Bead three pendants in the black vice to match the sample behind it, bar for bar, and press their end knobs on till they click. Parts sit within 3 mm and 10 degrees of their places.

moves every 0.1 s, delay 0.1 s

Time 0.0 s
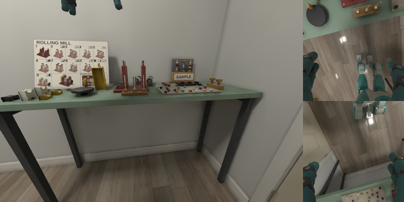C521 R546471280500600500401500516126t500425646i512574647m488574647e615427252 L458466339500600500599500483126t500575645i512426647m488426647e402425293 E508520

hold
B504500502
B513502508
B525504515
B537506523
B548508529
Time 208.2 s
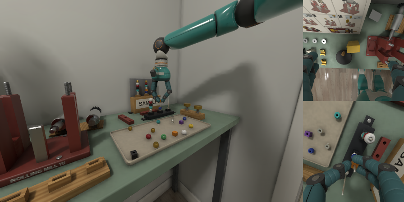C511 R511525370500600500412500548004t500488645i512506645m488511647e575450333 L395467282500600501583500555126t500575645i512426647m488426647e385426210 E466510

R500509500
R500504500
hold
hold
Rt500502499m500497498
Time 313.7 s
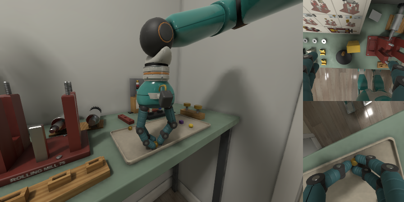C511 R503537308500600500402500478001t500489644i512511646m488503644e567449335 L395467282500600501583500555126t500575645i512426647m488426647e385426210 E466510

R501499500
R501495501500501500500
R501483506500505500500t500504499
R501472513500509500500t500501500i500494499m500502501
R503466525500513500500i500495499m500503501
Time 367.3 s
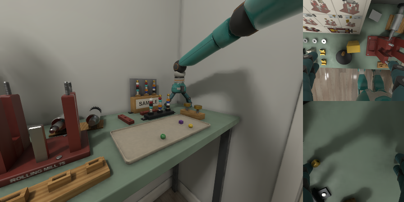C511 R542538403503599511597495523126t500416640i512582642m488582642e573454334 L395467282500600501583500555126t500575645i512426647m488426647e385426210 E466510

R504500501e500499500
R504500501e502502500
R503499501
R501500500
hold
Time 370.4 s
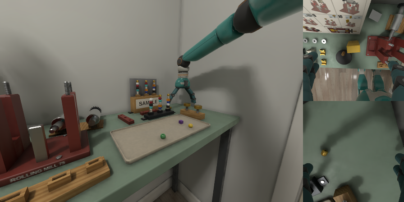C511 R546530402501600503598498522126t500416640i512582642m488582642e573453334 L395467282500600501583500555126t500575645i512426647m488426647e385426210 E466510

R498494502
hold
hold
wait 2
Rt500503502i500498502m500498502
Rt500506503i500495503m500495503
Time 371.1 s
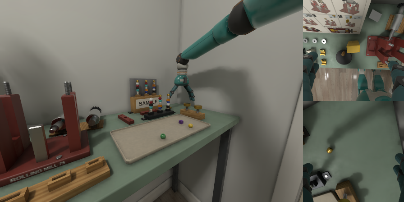C511 R545528403500600500597500525126t500418641i512582642m488582642e572453334 L395467282500600501584500555126t500575645i512426647m488426647e385426210 E466510

Rt500508504i500493504m500493504
Rt500506504i500493504m500493504
hold
hold
hold
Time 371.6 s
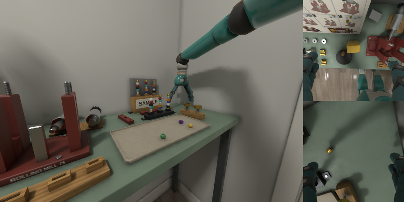C511 R545528403500600500597500525126t500425646i512574647m488574647e572453334 L395467282500600501583500555126t500575645i512426647m488426647e385426210 E466510

hold
R500500500500493500500t500509500i500492500m500492500
R500500500500485500500t500512500i500488500m500488500
R500500500500482500500i500489499
R500500500500483500500t500508499i500490499m500490499
R501500500500483500500t500507499i500489499m500490499e499498500
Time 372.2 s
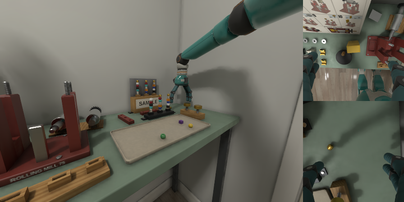C511 R545528403500600500589500545109t500436646i512562647m488562647e573454334 L395467282500600501583500555126t500575645i512426647m488426647e385426210 E466510

R500500500500482500500t500506500i500488500m500489500
R499500500500482500500t500506500i500487500m500488500
R500501500499483500500t500507500i500487500m500488500
R500500501500483500500t500508500i500488500m500488500
R500500500500483500500t500508500i500488500m500488500
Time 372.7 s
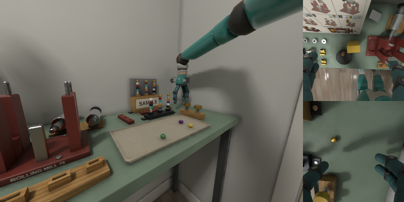C511 R545528403500600500568500574078t500448646i512542646m488544647e572454334 L395467282500600501583500555126t500575645i512426647m488426647e385426210 E466510

R501500500500483500500t500509500i500488500m500488500
R501500500500482500500t500509500i500488500m500488500
R500500500500482500500t500509500i500488500m500488500
R499499500500483500500t500509500i500488500m500488500
R500500500500483500500t500512500i500488500m500488500
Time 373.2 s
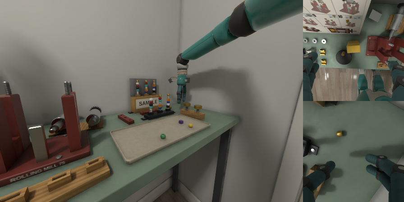C511 R545528403500600500540500592048t500460646i512525646m488526647e573455334 L395467282500600501583500555126t500575645i512426647m488426647e385426210 E466510

R500500500500483500500t500512500i500495500m500495500e499497499
R500500500500483500500t500512500i500495500m500495500
R499500500500483500500t500513500m500496500
R499501500500482500500t500504499i500497499m500496499
R499500501500482500500t500515495i500487496m500486496
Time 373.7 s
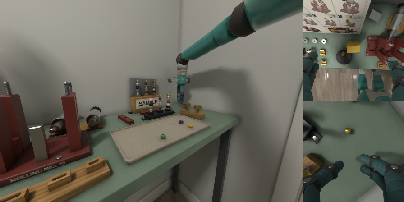C511 R545528403500600500507500600023t500478646i512517646m488518647e573455334 L395467282500600501583500555126t500575645i512426647m488426647e385426210 E466510

R499500500500483500500t500504499i500499500m500499500
R498501500500483500500t500515495i500491497m500491497
R497501500500482500500t500498502i500506502m500505502
R497500500500482500500
R497500500500483500500t500494503m500506502
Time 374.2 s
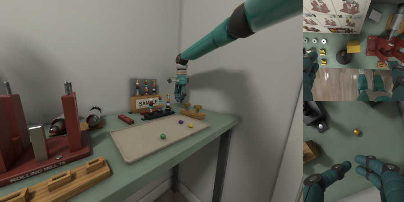C511 R544528403500600500474500597012t500485644i512514646m488513646e573456335 L395467282500600501583500555126t500575645i512426647m488426647e385426210 E466510

R497501500500483500500
R497501500499483500500
R496501500499483500500
R496501500500483500500e496498501
R496501500500482500500
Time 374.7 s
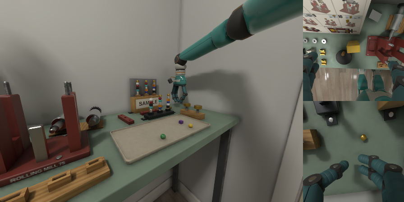C511 R542529403501600499447501585017t500482645i512516646m488516647e571456335 L395467282500600501583500555126t500575645i512426647m488426647e385426210 E466510

R495500500500482500500
R495501500500483500500
R495501500500483500500
R495501500500483500500
R495501500500483500500
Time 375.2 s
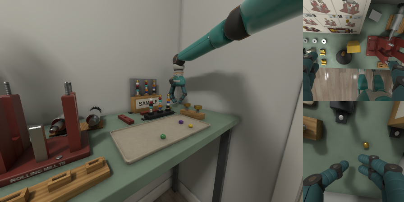C511 R540529403501600500422501563017t500482645i512516646m488516647e570457336 L395467282500600501584500555126t500575645i512426647m488426647e385426210 E466510

R495501500500482500500
R494501500500482500500
R494501500500483500500
R494501500500483501500
R494502500500483501500
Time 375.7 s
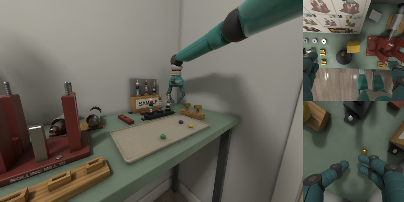C511 R537530403501600500406501534017t500482645i512516646m488516647e569458336 L395467282500600501583500555126t500575645i512426647m488426647e385426210 E466510

R494502501500483500500e493500501
R493501501500483500500e493498501
R493500500500483500500
R493501500500484500500
R493503500500489500500
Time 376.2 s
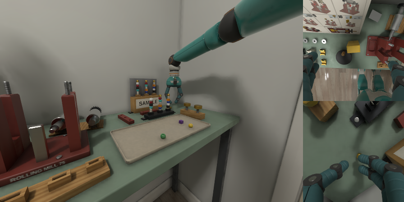C511 R533530403500600500400500502017t500482645i512516646m488516647e566458337 L395467282500600501583500555126t500575645i512426647m488426647e385426210 E466510

R493502500500495500500
hold
R499500500
hold
hold
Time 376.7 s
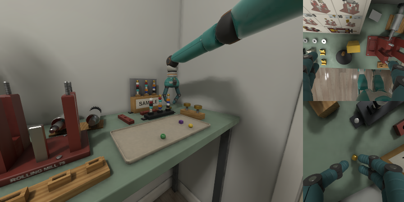C511 R531531403500600500400500494017t500482645i512516646m488516647e565459337 L395467282500600501584500555126t500575645i512426647m488426647e385426210 E466510

R498506497500503500500
R497512495500506500500
R498513496500505500500
R500510499
R500508500
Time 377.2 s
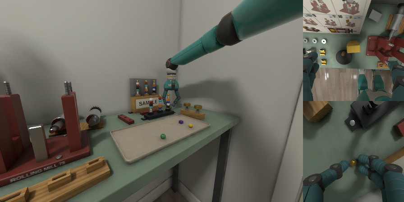C511 R530536402500600500400500500017t500482645i512516646m488516647e565461337 L395467282500600501584500555126t500575645i512426647m488426647e385426210 E466510

R500508500
R500507500
R500505500
hold
hold
Rt500504500i500495500m500495500
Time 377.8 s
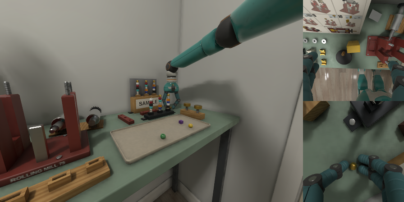C511 R530538402500600500400500500017t500482645i512516646m488516646e565462338 L395467282500600501583500555126t500575645i512426647m488426647e385426210 E466510

hold
Rt500505500
Rt500505500i500495500m500495500
Ri500495500m500495500
Rt500499500i500495500m500500499
Rt500499500i500495500
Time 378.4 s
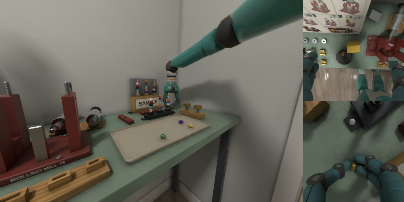C511 R530538402500600500400500500006t500487646i512509647m488511647e565462338 L394467282500600501583500555126t500575645i512426647m488426647e385426210 E466510

Rt500502499i500499500m500498499
Rt500506499i500498499m500494499
hold
hold
Rt500504498
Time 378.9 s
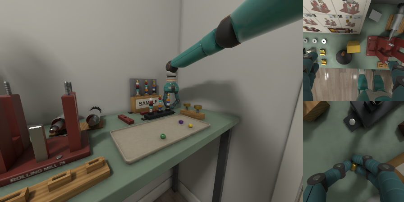C511 R530538402500600500400500500003t500488646i512506646m488512647e565462338 L395467282500600501583500555126t500575645i512426647m488426647e385426210 E466510

hold
hold
R500500500
R500497500
R501493500
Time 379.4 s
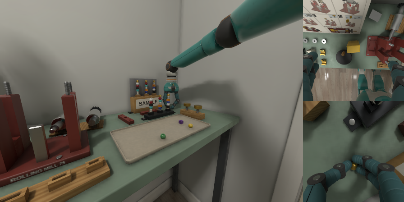C511 R530538402500600500400500500003t500489645i512506646m488512647e565462338 L395467282500600501583500555126t500575645i512426647m488426647e385426210 E466510

R502490500
R504487499
R506486499
R504491499
hold
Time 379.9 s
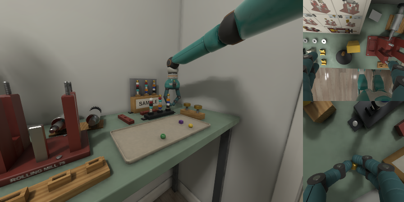C511 R532532401500600500400500500003t500489645i512506646m488512647e568459337 L395467282500600501584500555126t500575645i512426647m488426647e385426210 E466510

hold
hold
R503490498t500503499m500493497
R506479494
R509471488e520482490
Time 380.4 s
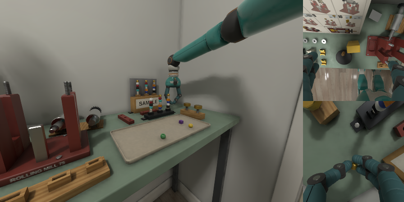C511 R533528400500600500400500500003t500488645i512506646m488511647e570457336 L395467282500600501584500555126t500575645i512426647m488426647e385426210 E466510

R511468481500499500500e525480488
R511470475500497500500e530481484
R509475469500494500500
R504481464499492500500
R501486461499490500500
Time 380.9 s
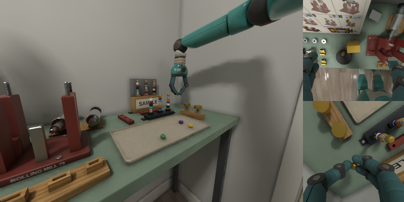C511 R538512383500600501400500490003t500488645i512506646m488511647e586448327 L395467282500600501584500555126t500575645i512426647m488426647e385426210 E466510

R497491460500488500500
R494496459500488500500
R490500459499489500500
R488502460499489500500
R486504461499488500500
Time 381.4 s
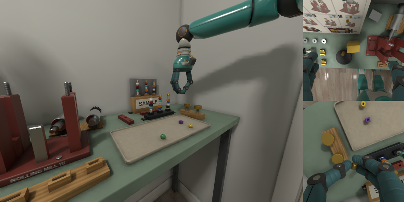C511 R534511363500600501404500471003t500488645i512506646m488511647e596448320 L394467282500600501583500555126t500575645i512426647m488426647e385426210 E466510

R484506461499488500500
R483508463498489500500
R482509465496489500500
R483509470491490500500
R484508476487491500500e484497510
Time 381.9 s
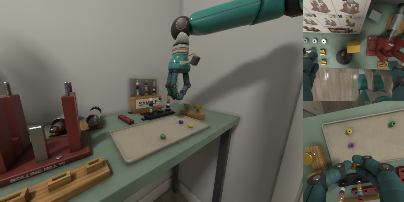C511 R524516342501600492413497450003t500488645i512506646m488511647e595448321 L395467282500600501583500555126t500575645i512426647m488426647e385426210 E466510

R485507480486492499500e481496511
R486506482486493498500
R487506484485494498500
R487506486485494498500
R487507486485494497500
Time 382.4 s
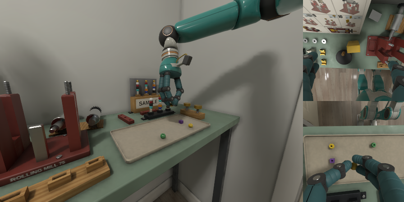C511 R517519333507594466420485442003t500488645i512506646m488511647e584447328 L395467282500600501583500555126t500575645i512426647m488426647e385426210 E466510

R487507486485494496500
R487507487485494496500
R487507488486494496500
R487508487486495496500
R486508487486495495500
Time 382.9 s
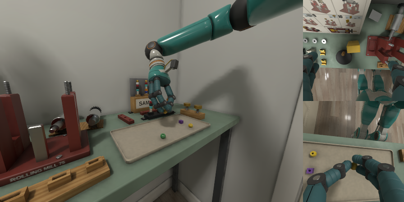C511 R510522326518582445424475439003t500488645i512506646m488511647e568452335 L395467282500600501584500555126t500575645i512426647m488426647e385426210 E466510

R486508487486494495500
R485509487486494495500
R484510487487494495500e464515506
R483511486487494494500e462517504
R482513484487496494500e464521502
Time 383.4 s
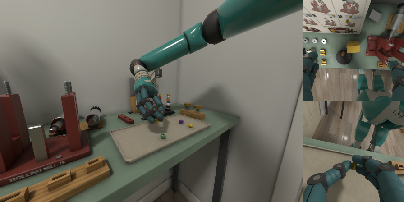C511 R502527318533562429428467438003t500488645i512506646m488511647e549460339 L395467282500600501584500555126t500575645i512426647m488426647e385426210 E466510

R481516483487498494500
R482518485490500495500
R486518489494500497500
R493511494497500499500
hold
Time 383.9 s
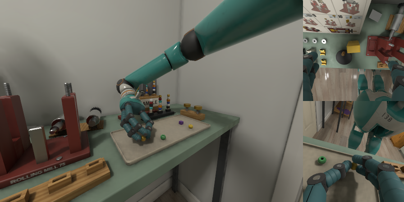C510 R492534311539547421427463442003t500488645i512506646m488511647e534472339 L392467281500600500583500555126t500575645i512426647m488426647e383425209 E466510

hold
hold
R500500500
R500502500
R500505500
R500505500
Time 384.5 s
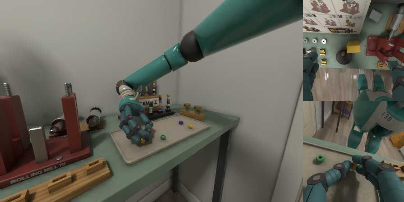C510 R492535311538547421427463443003t500488645i512506646m488511647e534472339 L392466281500600501583500555126t500575645i512426647m488426647e383425209 E466510

R500503500
hold
R500501500
R500502500
R500502500
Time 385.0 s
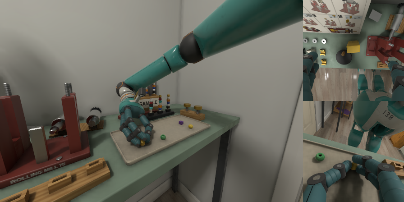C510 R492536311538547421427463443003t500488645i512506646m488511647e534473339 L392466281500600501583500555126t500575645i512426647m488426647e383425209 E466510

R500502500
hold
R500500500
hold
hold
